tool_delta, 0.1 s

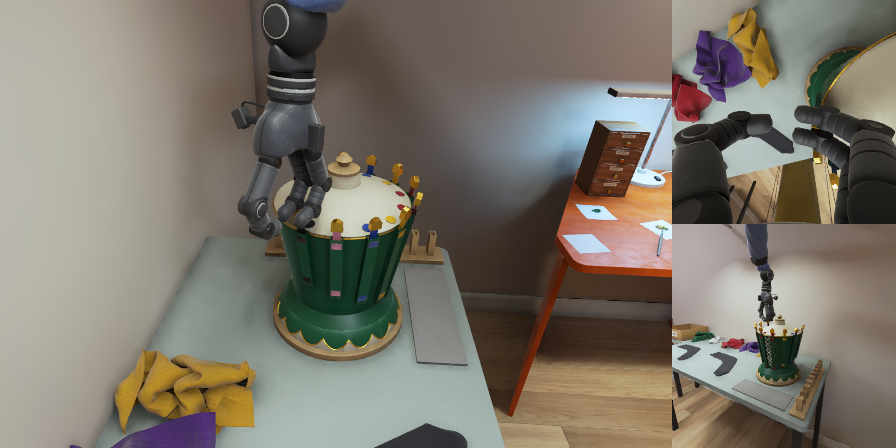R -64 333 534, -7 99 -11, 50 13 85, 24, tips 0 -25 159, 15 21 158, -15 21 158. Base. Camera 619, 1 52 85, 100 -3 0

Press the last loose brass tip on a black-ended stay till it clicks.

R499502514502500500503t500500500i500503503m500503503 B500500500
